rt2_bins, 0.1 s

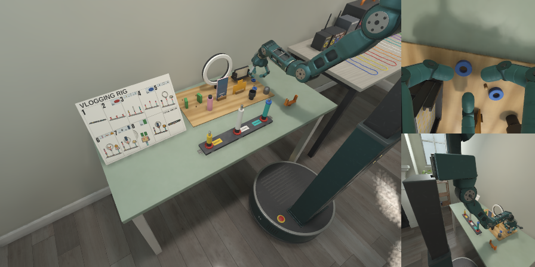R 600 -43 49, 3 -1 -100, -92 39 -3, 40, tips 0 -30 137, 24 14 136, -24 14 136. Base. Camera -229 865 846, 56 -34 -76, -51 -86 0

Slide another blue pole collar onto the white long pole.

0 129 128 127 129 127 130 230 128 128 128 131 130 130 125 130 130 128 128 128
